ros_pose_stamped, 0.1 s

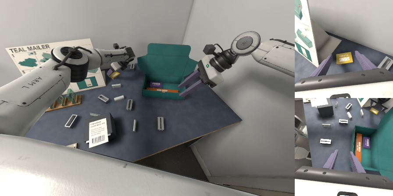R 502 -84 150, -5 50 -86, 100 9 0, 48. L 698 392 52, 28 65 -71, 92 -39 0, 94. Base. Head 12 52. Camera 144 16 511, 60 13 -79, 21 -98 0
right_pose: {position: {x: 0.5021, y: -0.0842, z: 0.1502}, orientation: {x: -0.650, y: -0.714, z: -0.175, w: 0.193}}
right_gripper: {position: 0.0481}
left_pose: {position: {x: 0.6982, y: 0.3919, z: 0.0517}, orientation: {x: -0.772, y: -0.509, z: -0.318, w: 0.211}}
left_gripper: {position: 0.0941}
base: {forward: 0.0000, left: 0.0000, turn_left: 0.000}
head: {pan: 0.209, tilt: 0.909}

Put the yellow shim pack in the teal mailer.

right_pose: {position: {x: 0.5019, y: -0.0844, z: 0.1505}, orientation: {x: -0.650, y: -0.714, z: -0.175, w: 0.193}}
left_pose: {position: {x: 0.6993, y: 0.3964, z: 0.0260}, orientation: {x: -0.772, y: -0.508, z: -0.319, w: 0.210}}
head: {pan: 0.207, tilt: 0.907}
